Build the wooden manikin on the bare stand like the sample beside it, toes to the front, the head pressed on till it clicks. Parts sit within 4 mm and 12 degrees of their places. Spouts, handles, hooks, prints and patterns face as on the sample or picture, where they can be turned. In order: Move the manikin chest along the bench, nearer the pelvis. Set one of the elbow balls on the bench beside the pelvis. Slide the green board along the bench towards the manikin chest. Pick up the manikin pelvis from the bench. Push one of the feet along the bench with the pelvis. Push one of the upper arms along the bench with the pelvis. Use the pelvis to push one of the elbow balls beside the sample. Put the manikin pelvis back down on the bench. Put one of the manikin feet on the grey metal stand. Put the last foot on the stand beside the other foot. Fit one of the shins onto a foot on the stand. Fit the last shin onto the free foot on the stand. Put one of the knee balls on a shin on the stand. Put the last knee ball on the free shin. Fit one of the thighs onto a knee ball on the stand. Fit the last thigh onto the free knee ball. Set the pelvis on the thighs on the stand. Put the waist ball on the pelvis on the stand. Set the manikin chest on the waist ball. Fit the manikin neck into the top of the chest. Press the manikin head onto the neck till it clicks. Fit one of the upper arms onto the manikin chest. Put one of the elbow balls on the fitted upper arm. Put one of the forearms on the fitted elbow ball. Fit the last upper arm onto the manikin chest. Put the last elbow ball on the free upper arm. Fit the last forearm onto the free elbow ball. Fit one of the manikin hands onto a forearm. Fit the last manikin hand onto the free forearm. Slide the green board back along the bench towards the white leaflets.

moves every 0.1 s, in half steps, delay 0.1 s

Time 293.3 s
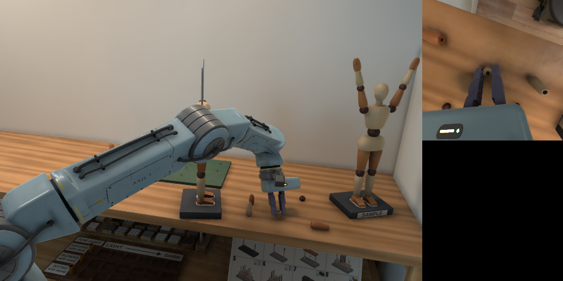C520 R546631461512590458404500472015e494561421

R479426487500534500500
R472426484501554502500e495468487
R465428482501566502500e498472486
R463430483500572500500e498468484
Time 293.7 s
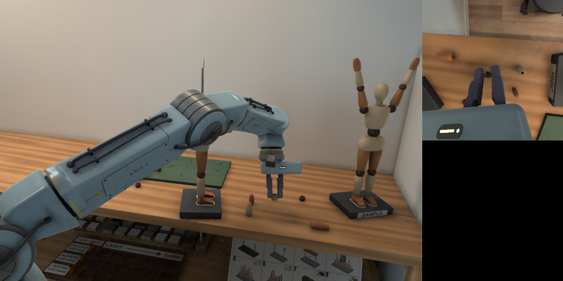C520 R541615458499590457400500503015e492552419

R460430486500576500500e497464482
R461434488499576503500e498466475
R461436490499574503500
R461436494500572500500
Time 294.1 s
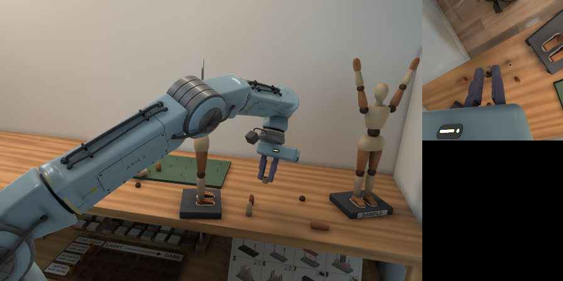C520 R533600455476590464417500555016e491545414

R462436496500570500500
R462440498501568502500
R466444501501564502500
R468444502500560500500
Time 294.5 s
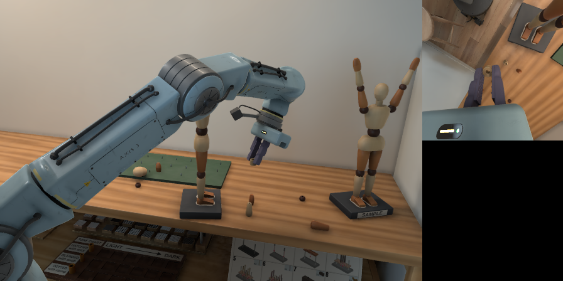C520 R524587454461590481455499589015e490534407

R466438506500558500500
R461432510500552500500
R456422514500538500500
R453414517500518500500e467460488
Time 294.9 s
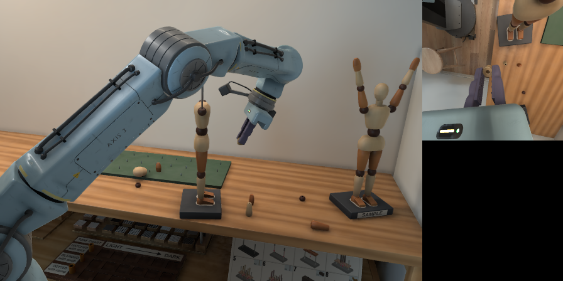C520 R516573456457590497494500600015e484522399

R450410525501506502500
R450408531
R450410542500500500500
R452418550
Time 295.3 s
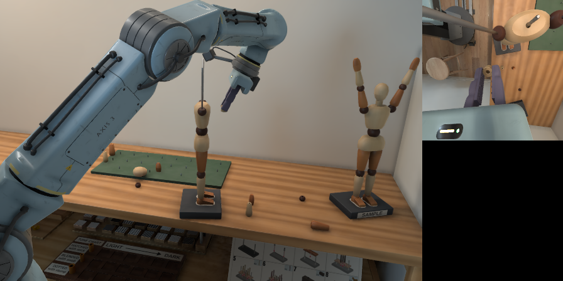C520 R505553462456590500499500600015e477514399

R456432557
R464452560
R475482554
R484514541
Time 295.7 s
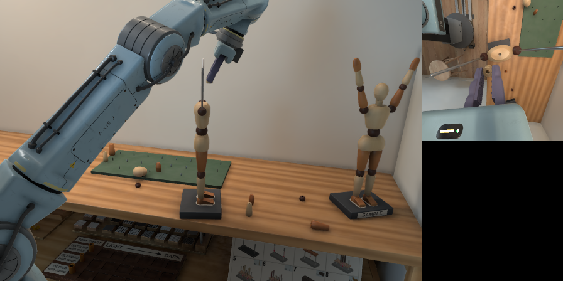C520 R496540474456590500499500600015e472518410

R493530525
R498530510
R501522502500500500500
R500514500
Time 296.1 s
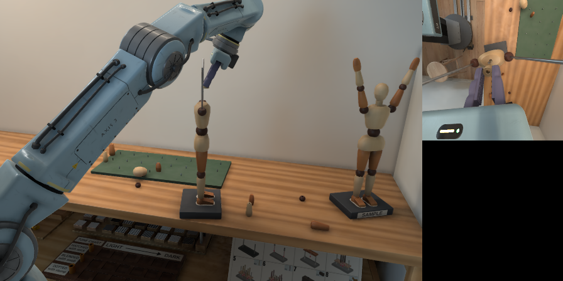C520 R495545478456590500499500600015e472521414

hold
R500502500
R500502500
hold
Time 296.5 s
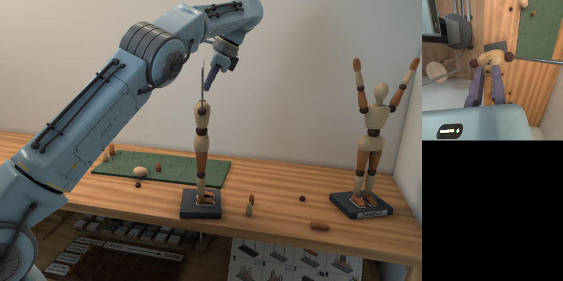C520 R495547478456590500499500600015e472520414

hold
hold
hold
R494500500
R487500499
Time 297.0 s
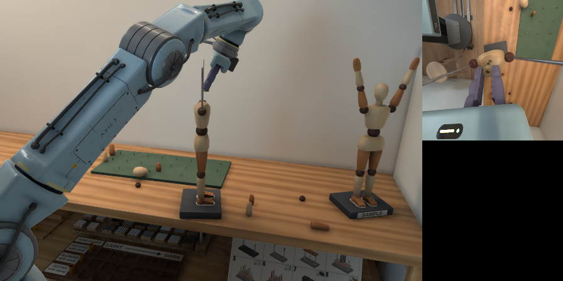C520 R495547478456590500499500600015e472520414

R487500499
R493500499
R497502499
R497504499
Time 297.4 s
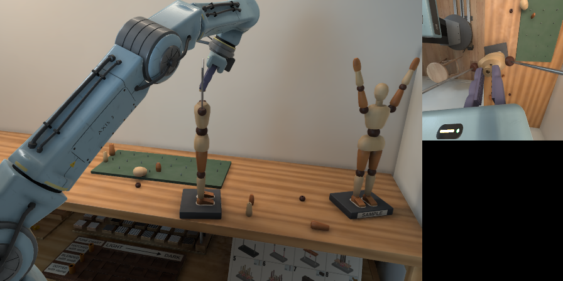C520 R493547478456590500499500600015e471518412

R498508501
R500510500
R500510500
R500510500
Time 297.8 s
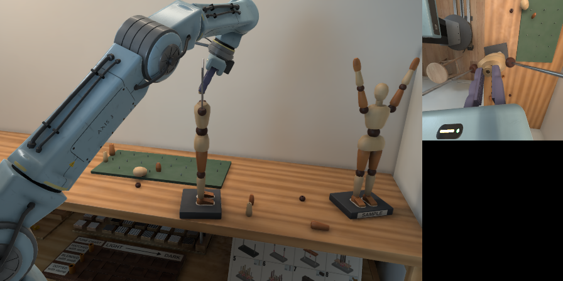C520 R492549478456590500499500600015e471517412

R500508500
hold
hold
hold
R500510500
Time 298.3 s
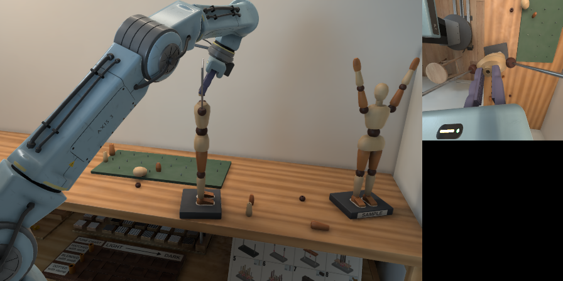C520 R492550478456590500499500600015e471517411

R500520500
R500522500
R500518500
R500514500
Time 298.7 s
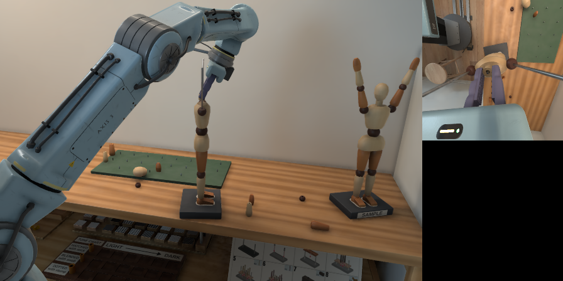C520 R492553478456590500499500600015e471517410

R500510500
R500504500
hold
hold
R501502502500500500511
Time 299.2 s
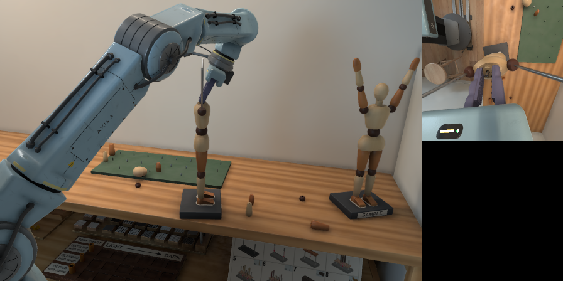C520 R492555478456590500499500600015e471517410

hold
hold
hold
R500490500
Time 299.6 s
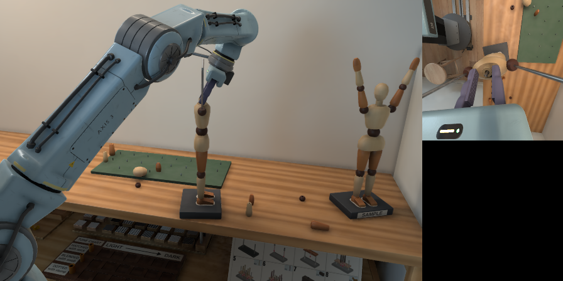C520 R492556478456590499499500600026e471517410

R499476503
R493462505
R486452503
R470458501501498497500
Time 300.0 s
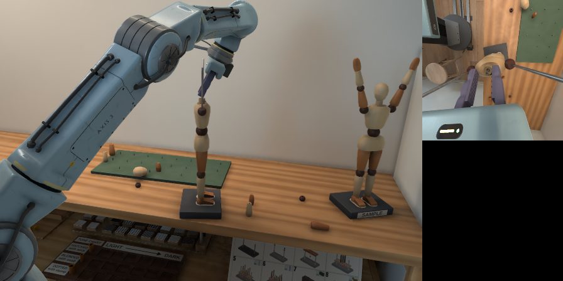C520 R491550479456590500499500600026e471517412

R446478501501498493500e470464480
R426506505500496489500e458452472
R418528510501492482500e447450476
R413546521503490475500
